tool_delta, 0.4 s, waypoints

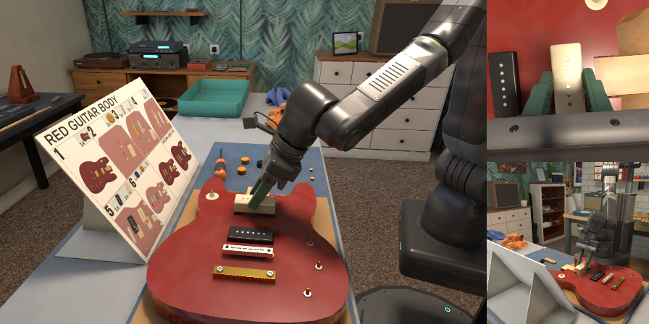R 25 379 561, -44 90 5, 12 0 99, 34. Camera 471, 0 47 88, 100 0 0

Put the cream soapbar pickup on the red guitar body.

R496500508500500500466
